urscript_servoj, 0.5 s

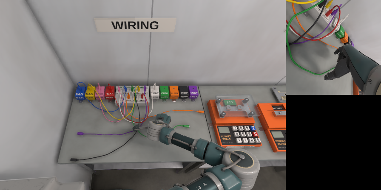R joints 81 70 -110 123 28 -73 76, 465 -301 44, -5 -28 -96, 99 -17 0, 60, tips 15 -5 125, 15 97 126, 6 43 74, -10 40 66, -22 39 59. Torso joints 688. Base. Camera 114 -176 910, 54 -2 -84, -2 -100 1
servoj([1.4089, 1.2195, -1.9124, 2.1499, 0.4919, -1.2689, 1.3342])
rq_move(97)
set_thumb([0.015, -0.005, 0.125])
set_index([0.015, 0.097, 0.126])
set_middle([0.006, 0.043, 0.074])
set_ring([-0.010, 0.040, 0.066])
set_little([-0.022, 0.039, 0.059])
set_torso([0.688])
set_base([0.000, 0.000, 0.0000])

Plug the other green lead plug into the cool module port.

servoj([1.4455, 1.1808, -1.9387, 2.1131, 0.4194, -1.4719, 1.1466])
rq_move(180)
set_thumb([0.015, 0.017, 0.125])
set_index([0.015, 0.074, 0.126])
set_middle([0.006, 0.043, 0.075])
set_little([-0.021, 0.039, 0.058])
set_base([0.000, 0.000, 0.0004])
